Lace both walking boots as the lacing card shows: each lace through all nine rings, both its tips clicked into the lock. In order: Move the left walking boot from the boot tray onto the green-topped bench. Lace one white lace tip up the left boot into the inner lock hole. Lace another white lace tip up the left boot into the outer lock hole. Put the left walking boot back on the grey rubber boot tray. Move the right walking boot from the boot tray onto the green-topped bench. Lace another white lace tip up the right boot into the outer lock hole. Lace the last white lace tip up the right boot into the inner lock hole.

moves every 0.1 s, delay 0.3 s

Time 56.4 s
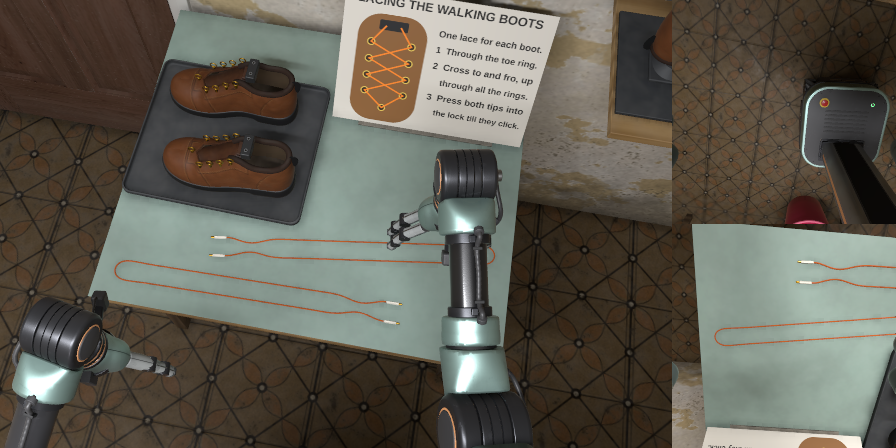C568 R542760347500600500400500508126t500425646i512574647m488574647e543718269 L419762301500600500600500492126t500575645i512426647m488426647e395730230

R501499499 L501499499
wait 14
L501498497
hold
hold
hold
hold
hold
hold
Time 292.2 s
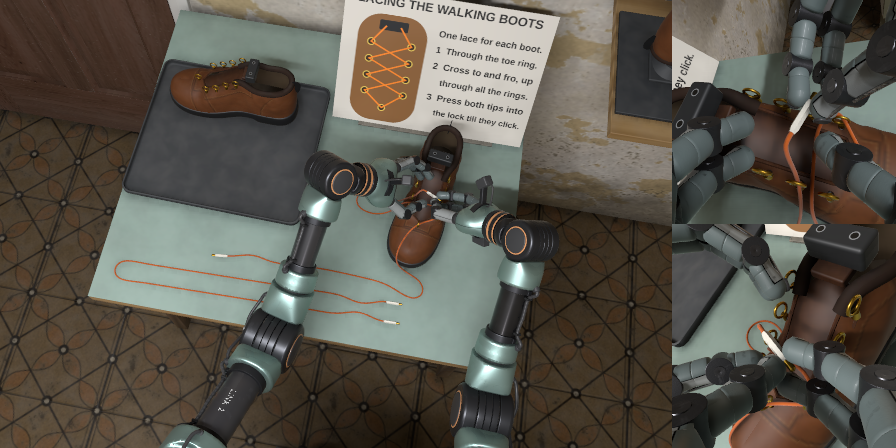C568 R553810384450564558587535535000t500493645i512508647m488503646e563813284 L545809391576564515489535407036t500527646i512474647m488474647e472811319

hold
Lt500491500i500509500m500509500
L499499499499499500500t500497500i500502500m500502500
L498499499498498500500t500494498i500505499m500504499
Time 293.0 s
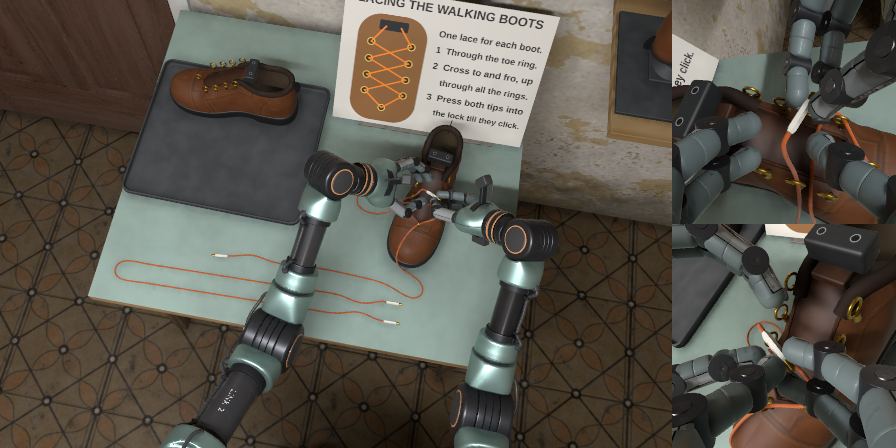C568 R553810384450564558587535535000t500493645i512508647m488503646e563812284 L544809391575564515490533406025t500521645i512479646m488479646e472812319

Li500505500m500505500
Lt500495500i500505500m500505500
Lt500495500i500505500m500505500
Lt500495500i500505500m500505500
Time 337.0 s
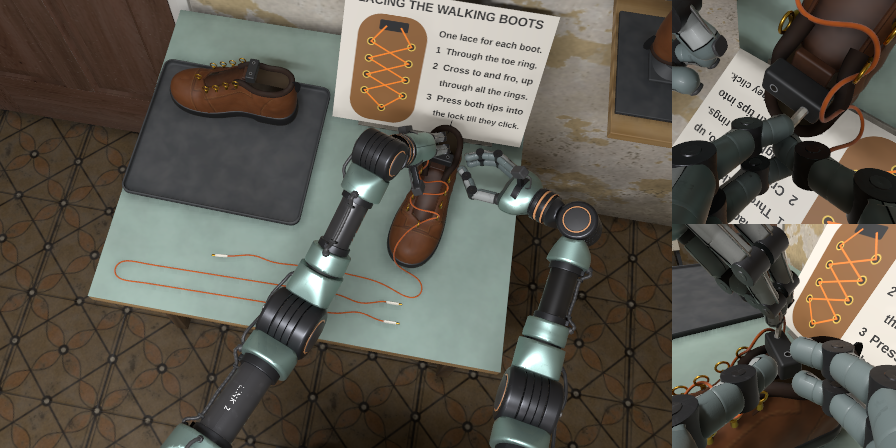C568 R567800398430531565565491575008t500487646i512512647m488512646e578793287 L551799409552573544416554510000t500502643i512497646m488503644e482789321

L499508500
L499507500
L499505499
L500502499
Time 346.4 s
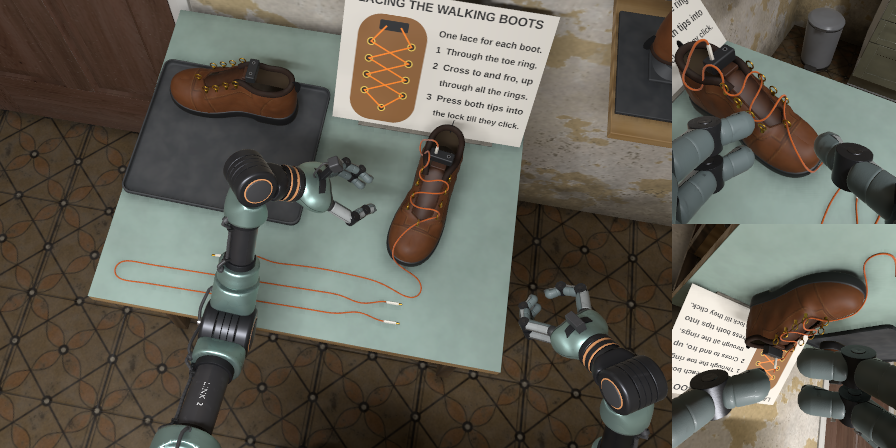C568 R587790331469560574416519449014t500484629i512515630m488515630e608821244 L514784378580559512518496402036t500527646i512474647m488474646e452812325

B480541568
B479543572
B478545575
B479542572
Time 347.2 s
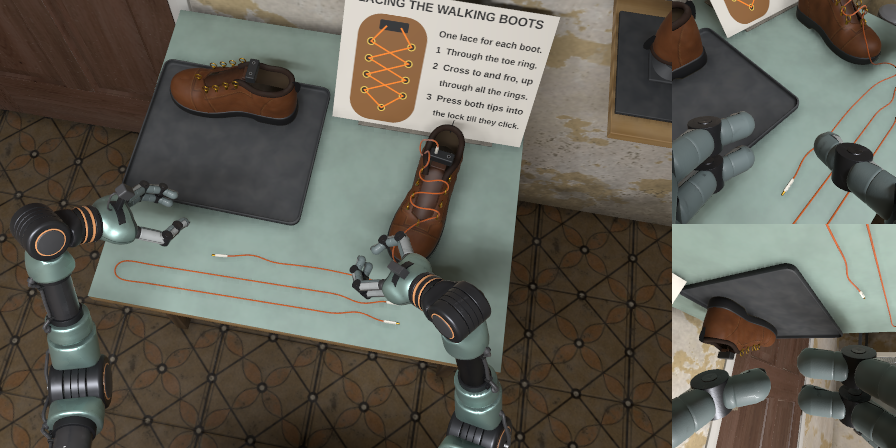C568 R510789352446560559438519424014t500484629i512515630m488515630e563821276 L425784371571559539550496413036t500527646i512474647m488474646e389812302

hold
hold
hold
hold
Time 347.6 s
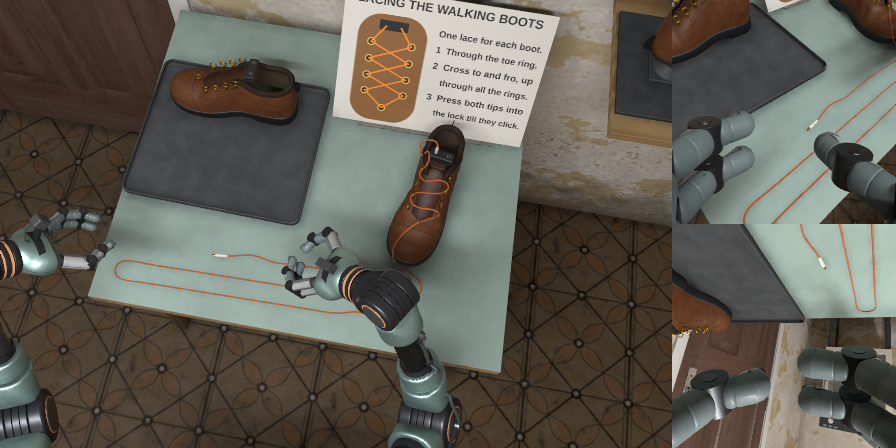C568 R485789352440560553447519418014t500484629i512515630m488515630e542821284 L399784362567558546559496419036t500527646i512474647m488474646e366812287

hold
hold
hold
hold
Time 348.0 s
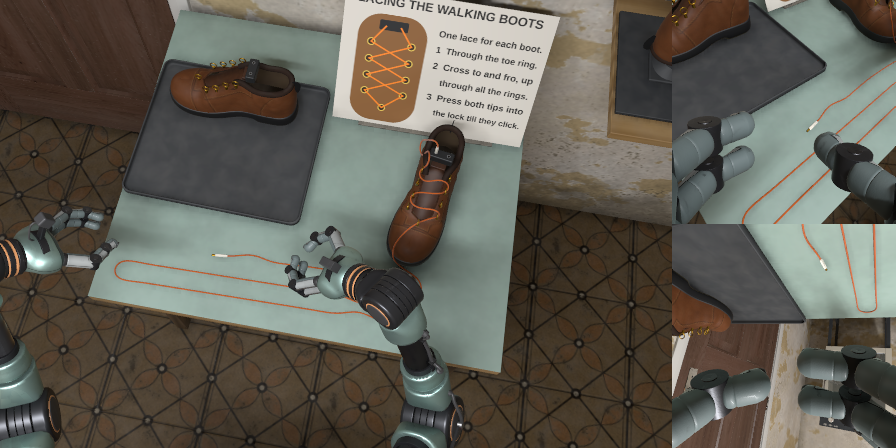C568 R486789353440560553446519418014t500484629i512515630m488515630e543821284 L400784362567559546559496419036t500527646i512474647m488474646e367812288

R500500499 L500500499
R500505499e498507501 L500505499e500506500
R500512499e498514501 L500512499e500513500
R500516499e498518501 L500516499e500516501
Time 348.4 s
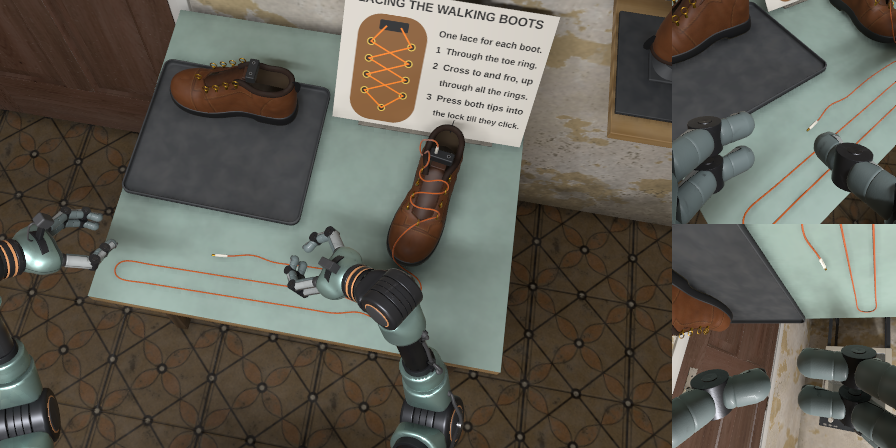C568 R486789353440560553446519418014t500484629i512515630m488515630e543821284 L400784362567559546559496419036t500527646i512474647m488474646e367812287

R500511499e498513501 L500511499e500512501
hold
hold
hold
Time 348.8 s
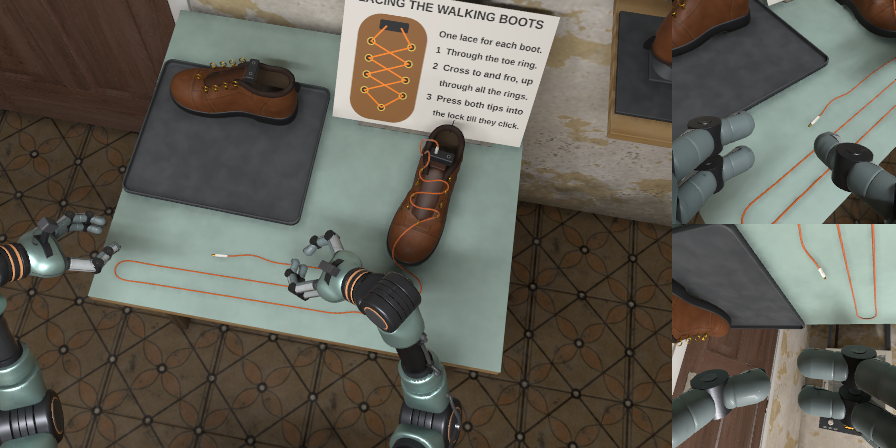C568 R486795353440560553446518418014t500484629i512515630m488515630e543826284 L400790363567559546559496419036t500527646i512474647m488474646e367818288

L499500499
hold
R500500502
R500501508498502501500
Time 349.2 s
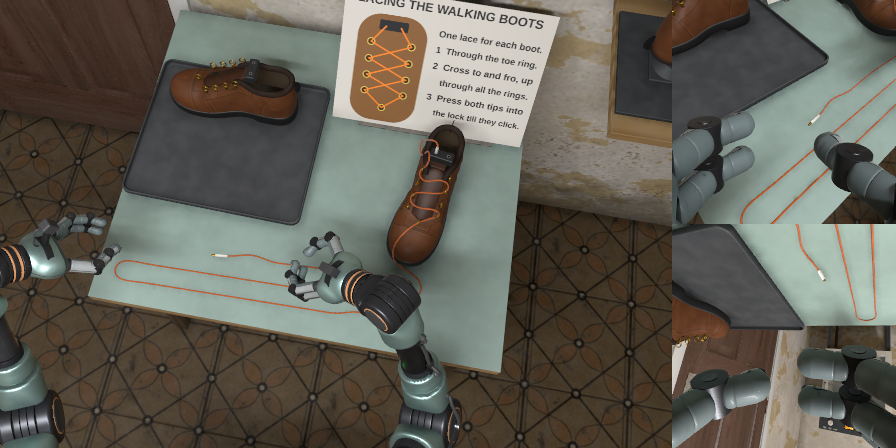C568 R486795352440560553446519418014t500484629i512515630m488515630e543826284 L400790362567559546559496419036t500527646i512474647m488474646e367818288

R501502519496505502500
R502503534493509504500
R501506545490512505500
R497509550488513504500
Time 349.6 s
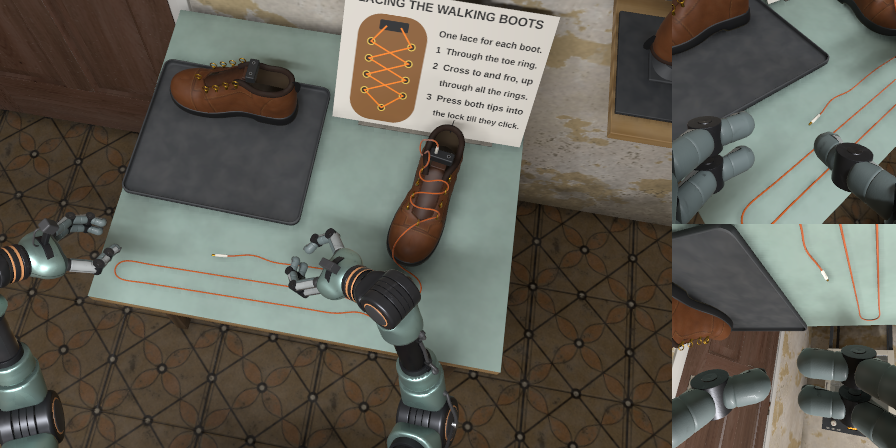C568 R487796356440560553444516419014t500484629i512515630m488515630e540827286 L400790362567559546559496419036t500527646i512474647m488474646e367818288

R492514549486513503500
R483519546484512501500
R474524539482510498500
R465527529481507495500
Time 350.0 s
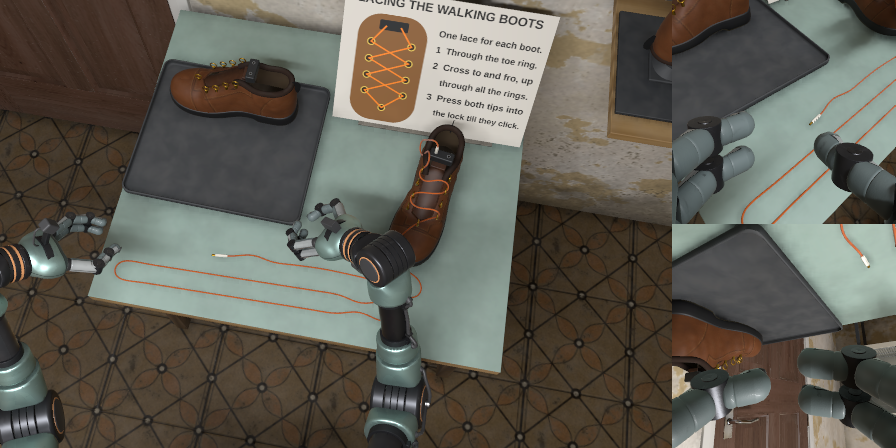C568 R487800376445565552430498428014t500484629i512515630m488515630e525823296 L400790362567559546559496419036t500527646i512474647m488474646e367818288

R459527519481504492500
R454527508482502489500
R450525497483500486500
R450523487484498484500
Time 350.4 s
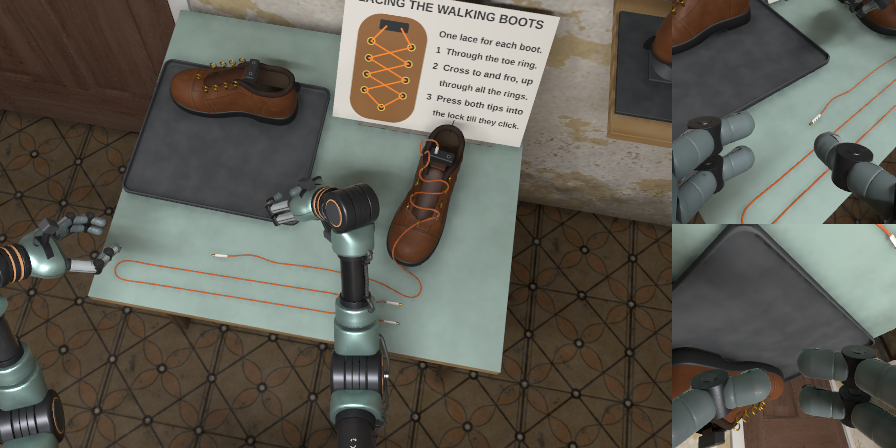C568 R475812390452580537423483438014t500484629i512515630m488515630e505813305 L400790362567559546559496419036t500527646i512474647m488474646e367818288

R453520479485496482500
R455518471487494479500
R461514468489494479500
R468510470491494481500
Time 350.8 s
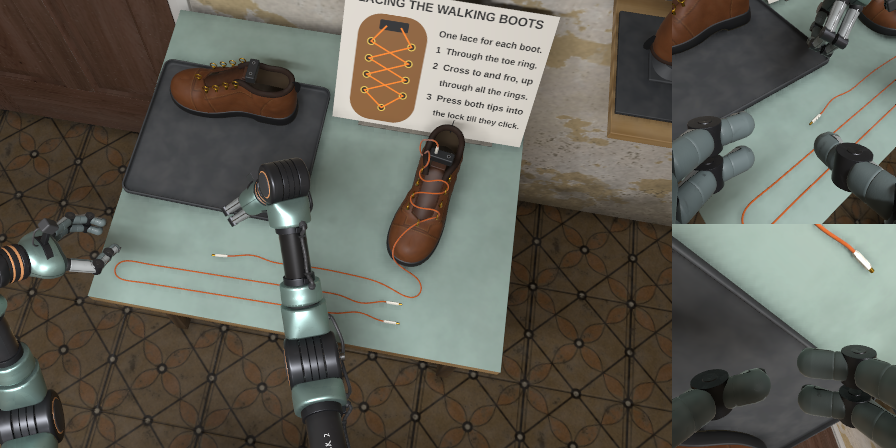C568 R454822387470594514422484440014t500484629i512515630m488515630e486800307 L400790362567559546559496419036t500527646i512474647m488474646e367818287

R477507475494495485500
R488504484497497491500
R496502492
hold
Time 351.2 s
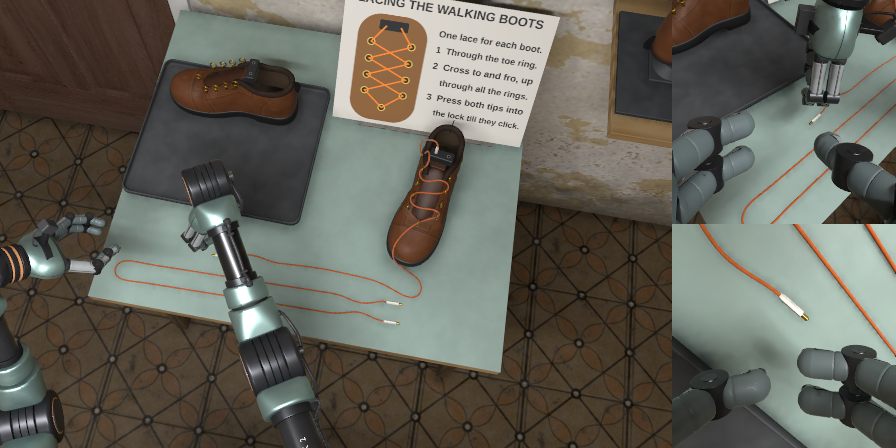C568 R440828376495600498424495435014t500484629i512515630m488515630e472788305 L400790362567559546559496419036t500527646i512474647m488474646e367818287

hold
L501499499
hold
hold
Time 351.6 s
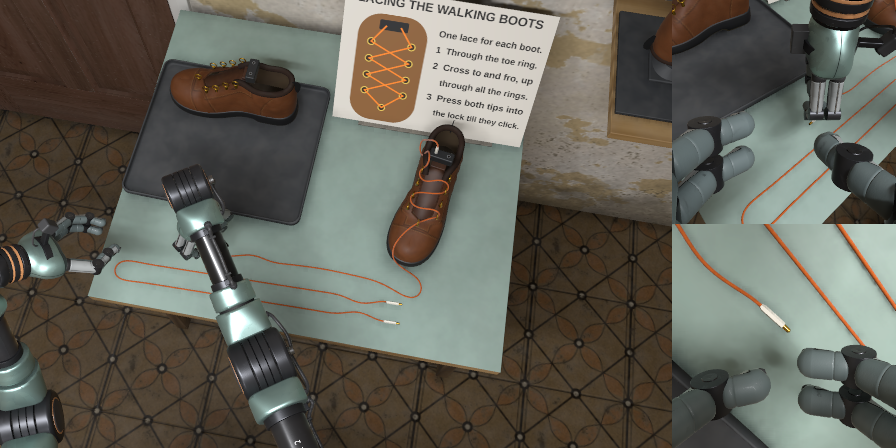C568 R439828374498600497425497434014t500484629i512515630m488515630e470787304 L400790362567559546559496419036t500527646i512474647m488474646e367818287

hold
R502499498
R503499497
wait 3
R501505498
R502511497501500499500
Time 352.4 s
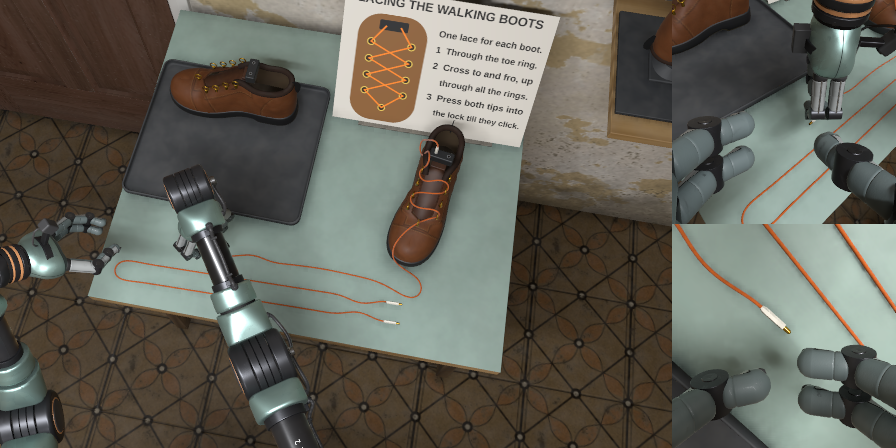C568 R439828374498600497425497434014t500484629i512515630m488515630e470788304 L400790362567559546559496419036t500527646i512474647m488474646e367818287

R502520496
R502525495502500499500
R503523495
R503517496502500499500
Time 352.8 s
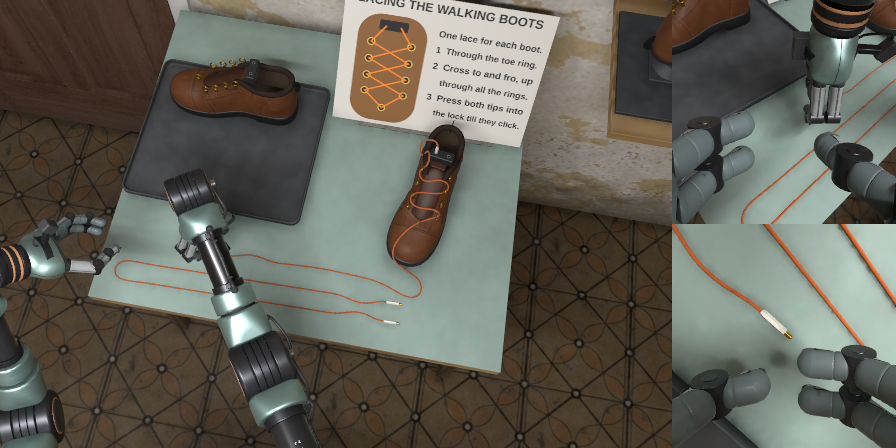C568 R440832374499600497425498434014t500484629i512515630m488515630e470791304 L400790362567559546559496419036t500527646i512474647m488474646e367818288

R502507498
hold
hold
hold
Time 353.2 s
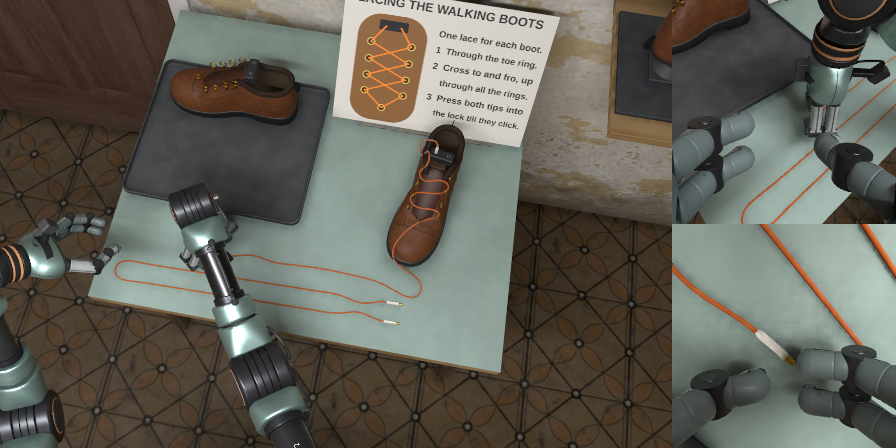C568 R440841372500600500425500434014t500484629i512515630m488515630e469802301 L400790362567559546559496419036t500527646i512474647m488474646e367818288

hold
hold
R500499499
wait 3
R502502499500499501500
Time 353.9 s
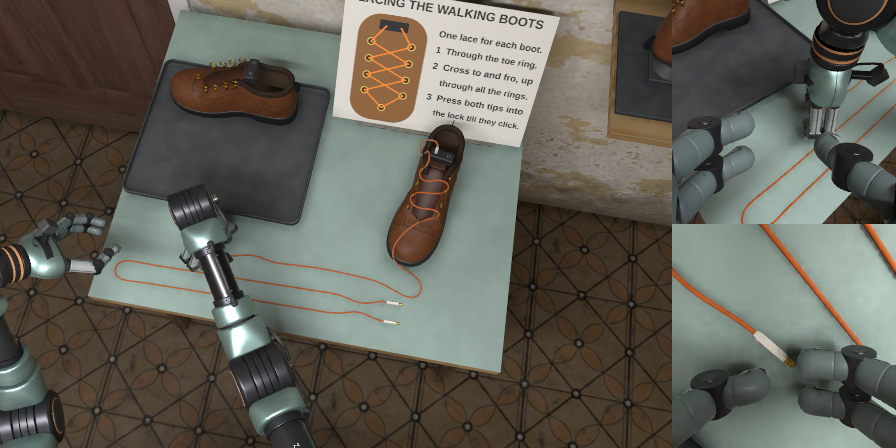C568 R440841373501600500425500434014t500484629i512515630m488515630e469801301 L400790362567559546559496419036t500527646i512474647m488474646e367818288

R502505499
R502509499
R501509499
R501507499
hold
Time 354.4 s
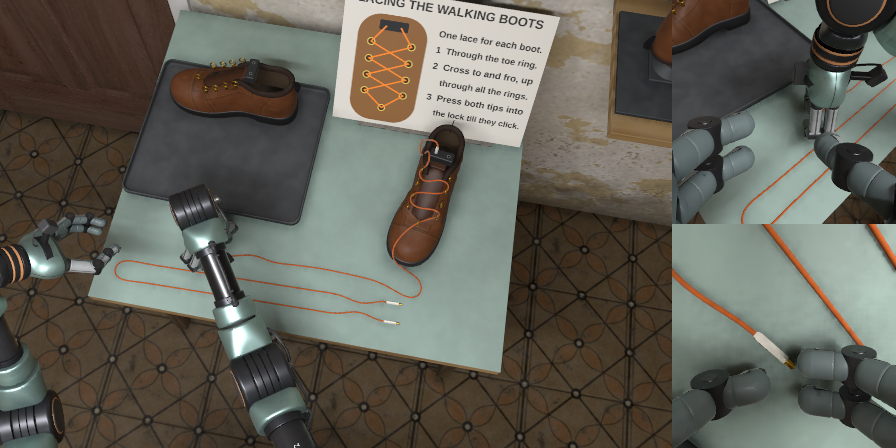C568 R440842373500600500425500434014t500484629i512515630m488515630e469802301 L400790362567559546559496419036t500527646i512474647m488474646e367818288

R501500499
Rt500504500i500496500m500496500
Rt500505500i500495500
Rm500495500
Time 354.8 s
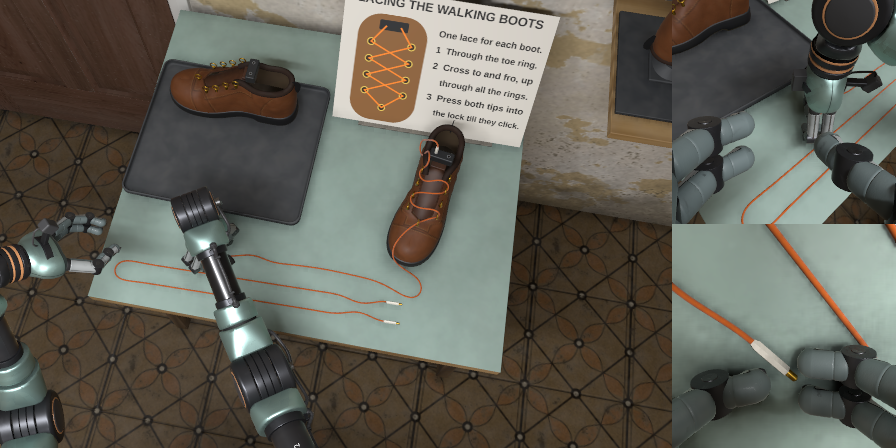C568 R440845373500600499425499434014t500484629i512515630m488515630e469803301 L400790362567559546559496419036t500527646i512474647m488474646e367818288

Rt500504500i500495500m500495500
Ri500495500m500495500
Rt500503500i500495500m500495500
Rt500503500i500495500m500496500
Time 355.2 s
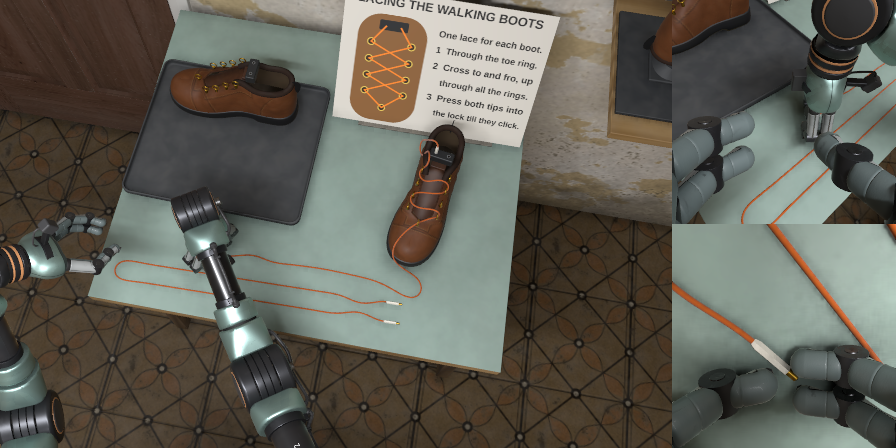C568 R440845373500600500425499434005t500489629i512511630m488511630e469803301 L400790362567559546559496419036t500527646i512474647m488474646e367818288

Rt500504500i500497500
Rt500500499i500499499m500500499
Rt500501498i500498498m500499499
Rt500502497i500497497m500498498
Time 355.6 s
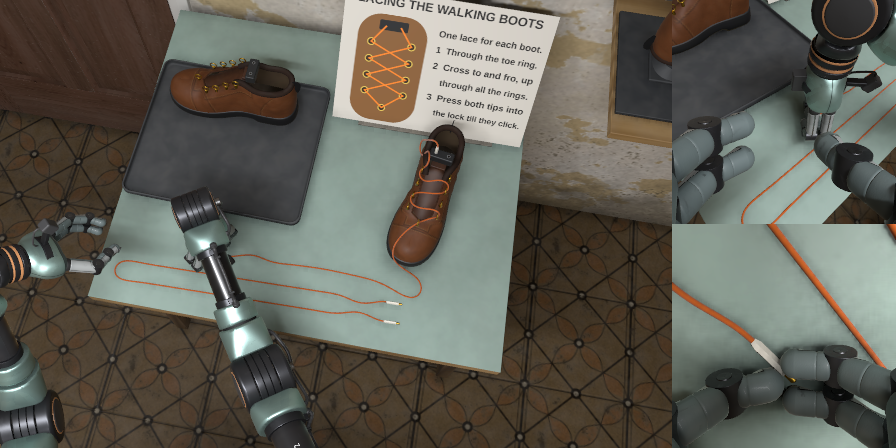C568 R440845373500600500425499434000t500491629i512506631m488506630e469803301 L400790362567559546559496419036t500527646i512474647m488474646e367818288

R501496498t500503498i500497498m500498499
R501492498
R501491499t500502499i500498499
R501492499
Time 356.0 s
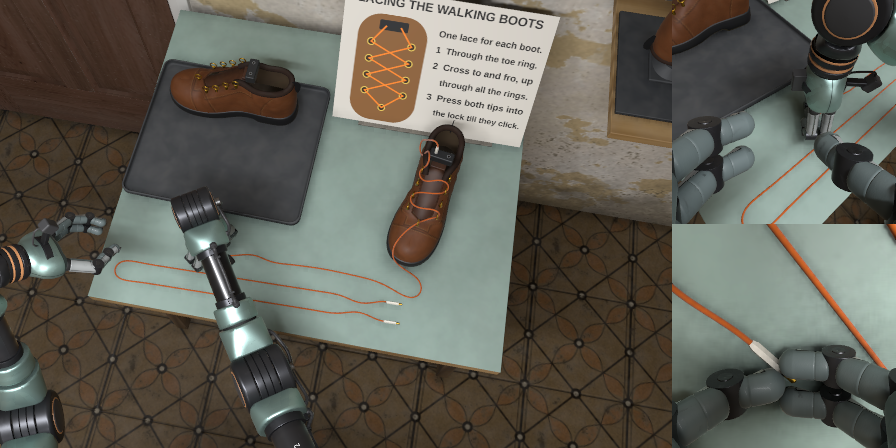C568 R440845373500600499425499434000t500492628i512506630m488504629e469803301 L400790362567559546559496419036t500527646i512474647m488474646e367818288

hold
hold
hold
R501491498
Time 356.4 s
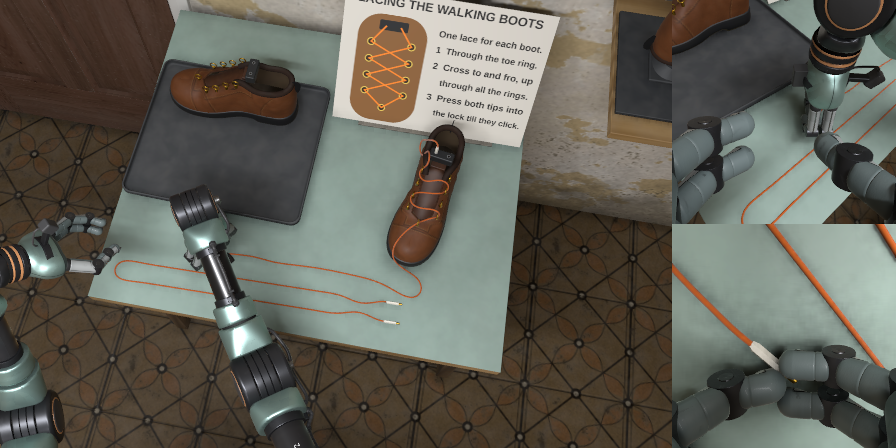C568 R440842373500600500425500434000t500492628i512506630m488503629e469802301 L400790362567559546559496419036t500527646i512474647m488474646e367818288

R501480499501499501500
R499464502503496504500
R497453506506493507500
R493442513510487513500
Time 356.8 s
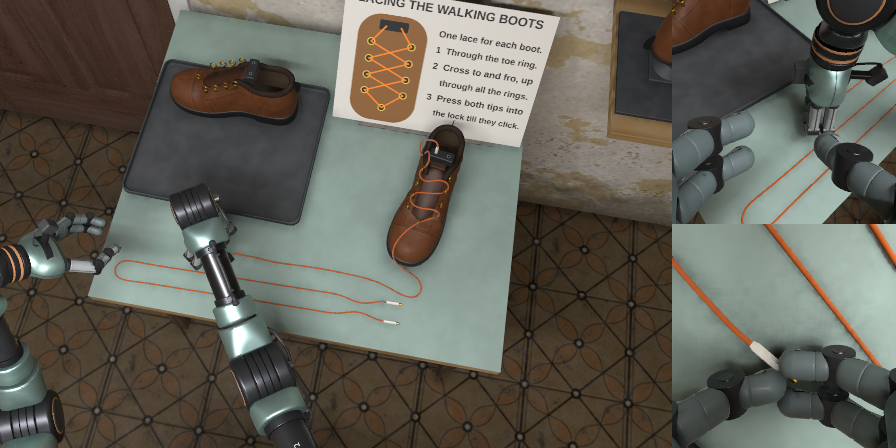C568 R440840373500600500425499434000t500492628i512506630m488503629e469801301 L400790362567559546559496419036t500527646i512474647m488474646e367818288

R490438518514482518500
R490434519518478521500
R491432516521477521500
R493432511522478519500
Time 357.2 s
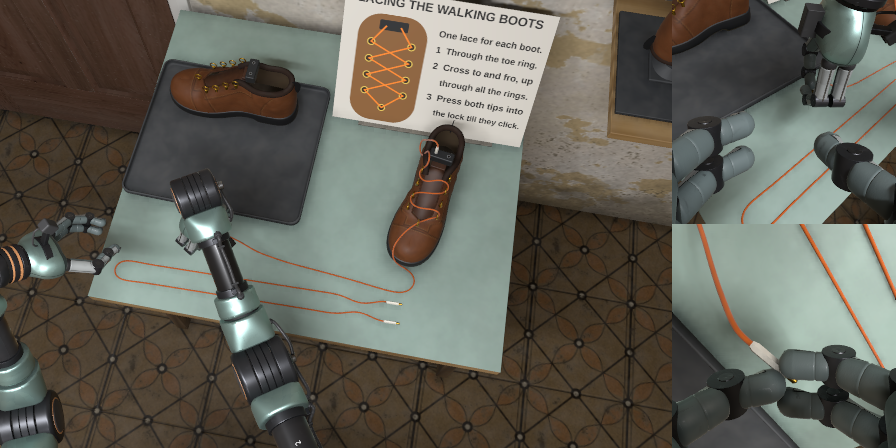C568 R437817379482598512438499422000t500492628i512506630m488503629e472794304 L400790362567559546559496419036t500527646i512474647m488474646e367818288

R494431506523479518500
R497429501525479516500
R499430496526480514500
R501430491526481513500
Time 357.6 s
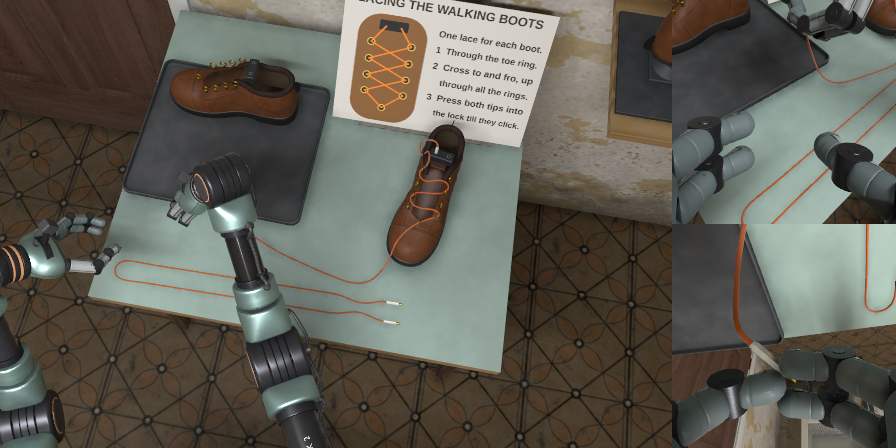C568 R433792384455584529462511408000t500492628i512506630m488503629e477791306 L400790362567559546559496419036t500527646i512474647m488474646e367818287

R502430486527482512500
R504432481527483511500
R506436478526484510500
R506444477522487510500
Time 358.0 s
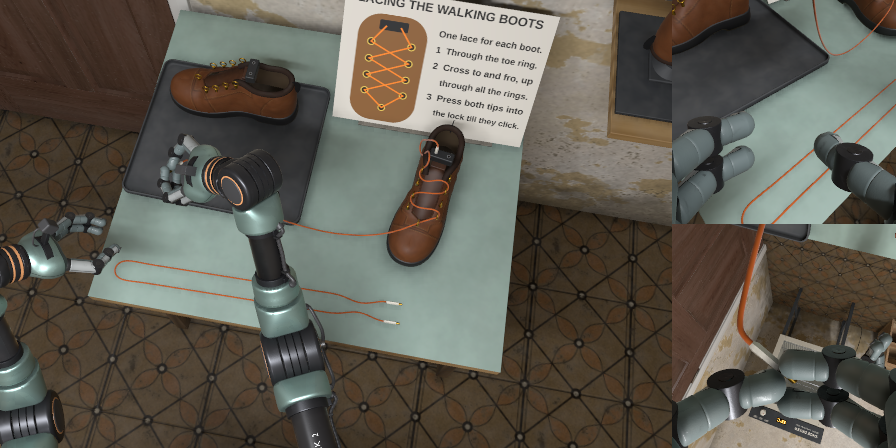C568 R432758382429557541486546412000t500492628i512506630m488503629e484787309 L400790362567559546559496419036t500527646i512474647m488474646e367818287

R505455478515491510500
R501476485499498510500
R498496493483505511500
R495513499471510511500
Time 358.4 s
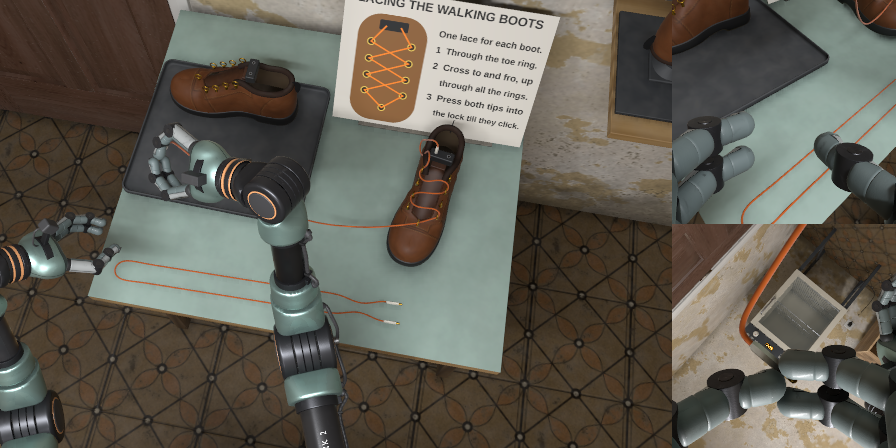C568 R433737374417536542493569428000t500492628i512506630m488503629e488784310 L400790362567559546559496419036t500527646i512474647m488474646e367818287

R494520503465513511500
R493522504463513511500
R493523504462514511500
R494523503463514511500
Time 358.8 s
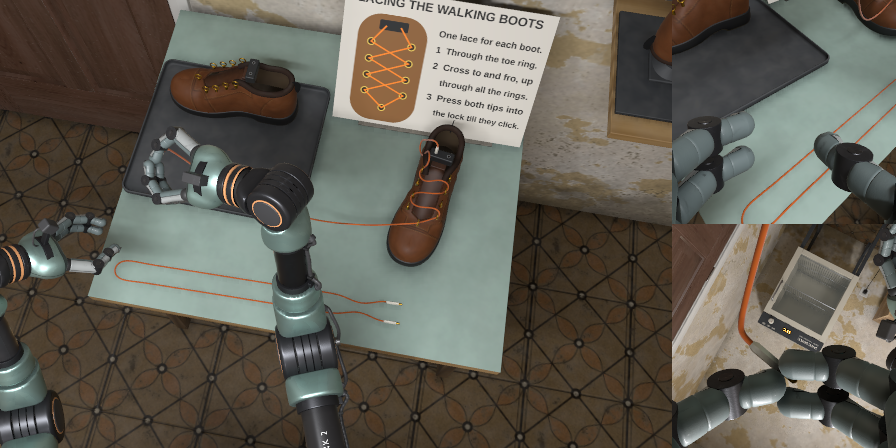C568 R432737372415533541474540412000t500492628i512506630m488503629e488786310 L400790362567559546559496419036t500527646i512474647m488474646e367818288

R494523503462515511500
R495523503463515511500
R494523502463516510500
R494523501463517510500
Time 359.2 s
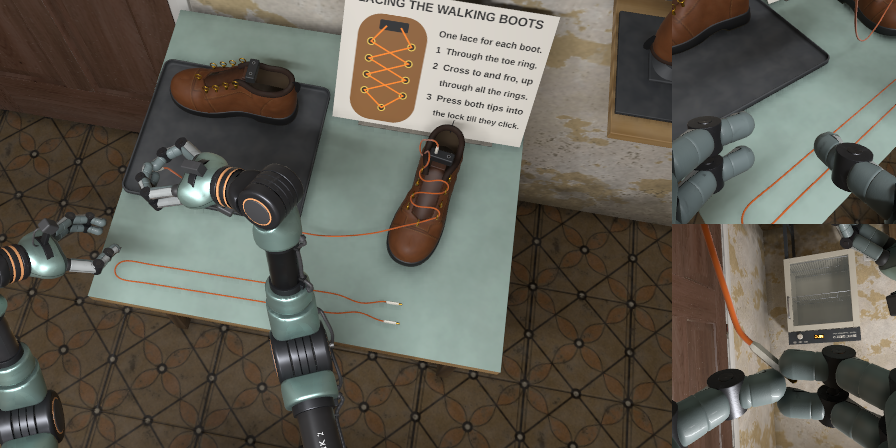C568 R429746374416538539455492411000t500492628i512506630m488503629e486790309 L400790362567559546559496419036t500527646i512474647m488474646e367818288

R494522500464518509500
R495523500464518509500
R495522500464518509500
R495523500463518509500
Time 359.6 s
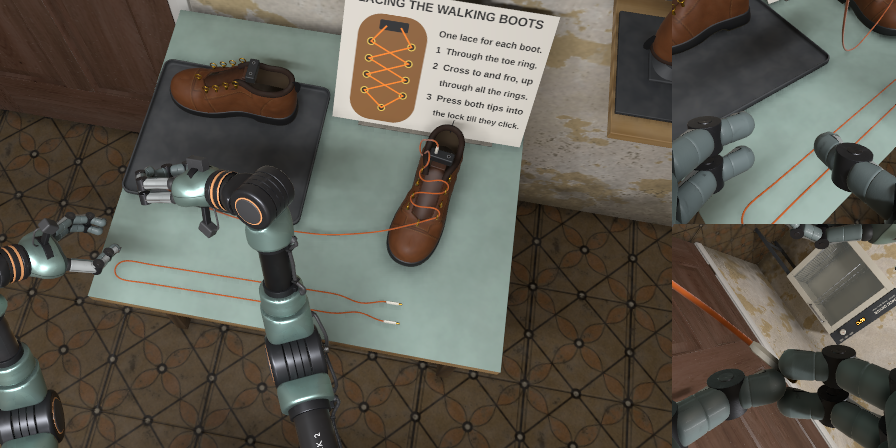C568 R426758376418545537442438447000t500492628i512506630m488503629e483795307 L400790362567559546559496419036t500527646i512474647m488474646e367818288

R495522500465518509500
R495523499465520509500
R495522498465520508500
R495521497466521508500
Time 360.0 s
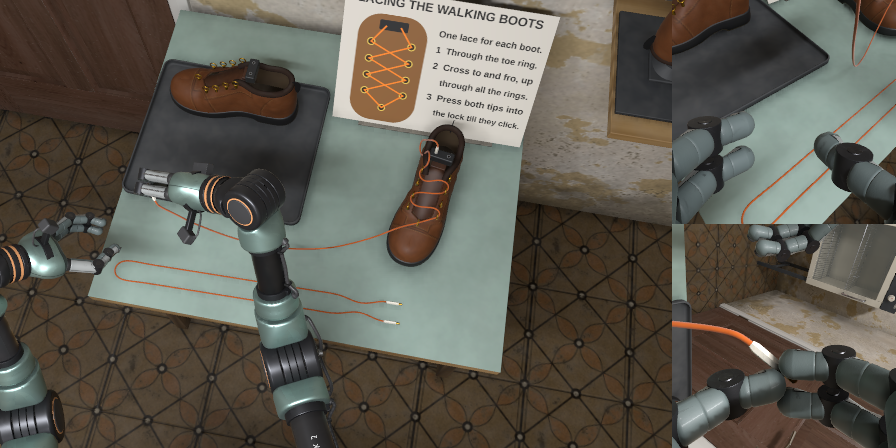C568 R424768376420550533447415501000t500492628i512506630m488503629e481799306 L400790362567559546559496419036t500527646i512474647m488474646e367818288

R495522497466522507500 L501499499501501501500
R496523496465522507500 L500499501505503505500
R496523496465522507500 L500499502509505509500
R496523497465523507500 L499499505515509516500
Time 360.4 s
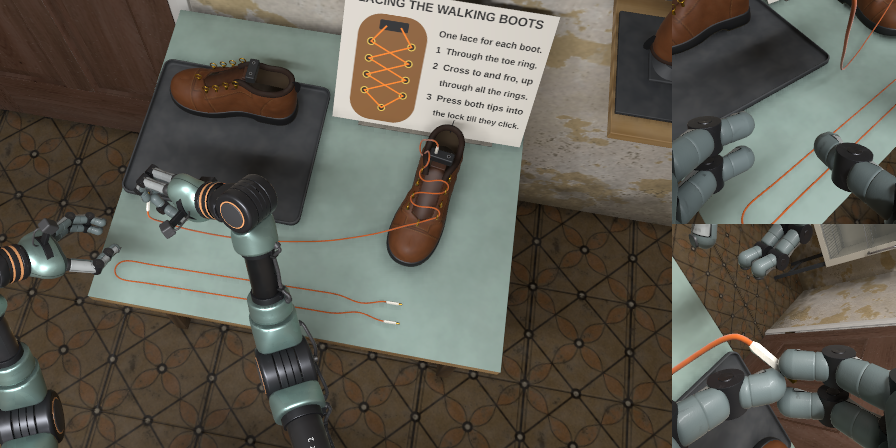C568 R422776376422554531464421549000t500492628i512506630m488503629e479802305 L400790362567559546559496419036t500527646i512474647m488474646e367818288

R495522497465523507500 L499499506521513522500
R496522496466523507500 L498498507523515525500
R496522495466524506500 L497498507523515527500
R496522494467525505500 L497497507522516528500
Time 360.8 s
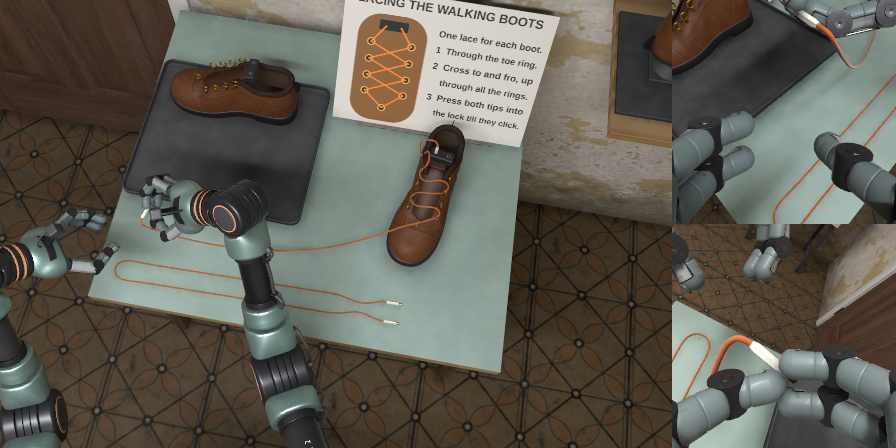C568 R419787375425560527499458591000t500492628i512506630m488503629e476806302 L399790365561561551546525415036t500527646i512474647m488474646e369818288

R496521493468525505500 L497497506520515527500
R496521493468526504500 L497497504517513524500
R497521494468525504500 L497498503513510519500
R496522493467526504500t500501500i500497498 L499498502508507512500
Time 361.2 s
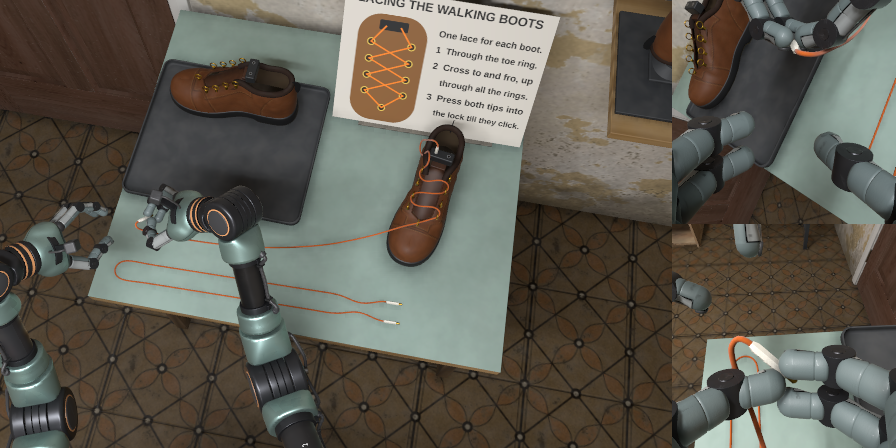C568 R418797373427565523535506593000t500492628i512506630m488503629e474811300 L398789368550563559510564423036t500527646i512474647m488474646e373818289

R496521493468525504500t500502499i500498499 L500499500503503506500
R497517494473521503500 L500499499501501502500
R498513496480516502500
R499508497488510501500
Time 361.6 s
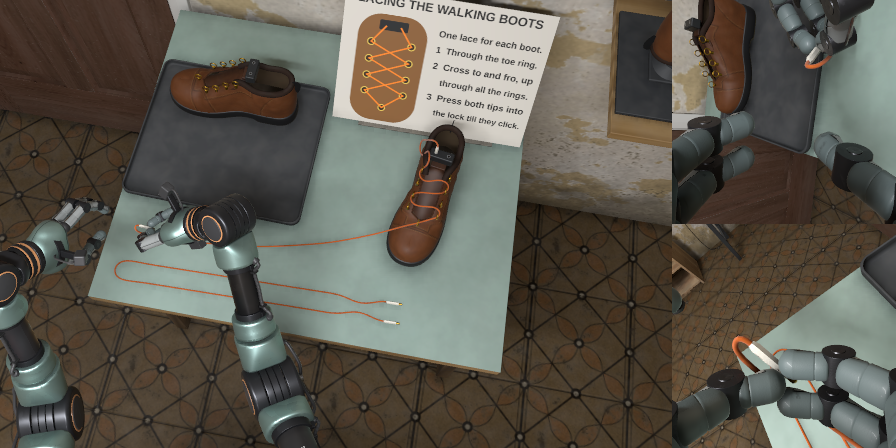C568 R416806370430569518562547563000t500492629i512506630m488503629e472814298 L397789370544564563490573433036t500527646i512474647m488474646e375818289

R500502498495505501500
hold
R501499499
hold
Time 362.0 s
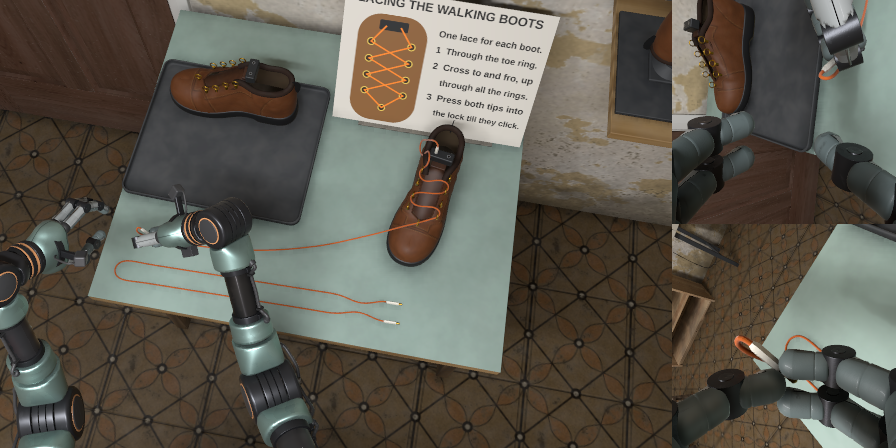C568 R415811369430570516569559541000t500492629i512506630m488503629e472815297 L397789370544564563490573433036t500527646i512474647m488474646e375818289

hold
hold
hold
L501499499
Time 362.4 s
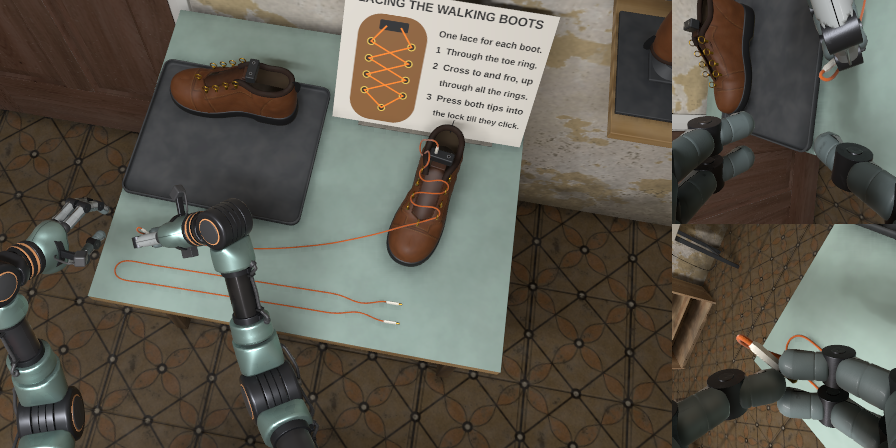C568 R415811369430570516569560541000t500492629i512506630m488503629e472815297 L397789370544564563490573433036t500527646i512474647m488474646e375818289

L502499500
hold
L501498499
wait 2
R500496499 L501497499
R500490499e501489502 L501491499e500492500
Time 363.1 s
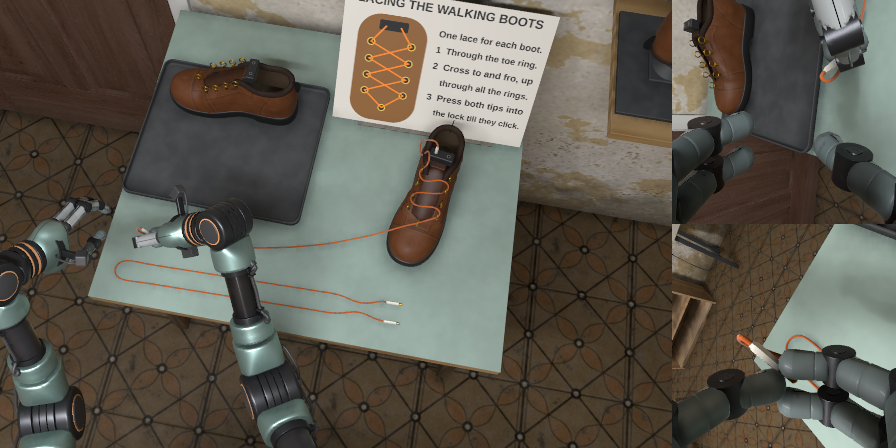C568 R415811369430570516569560541000t500492629i512506630m488503629e472815297 L397789370544564563490573433036t500527646i512474647m488474646e376818289

R500484499e501483501 L501484499e500485500
R501483499500500500500e501482501 L501482498e500483499
R501489498e501488501 L501488498e500489499
R501495499
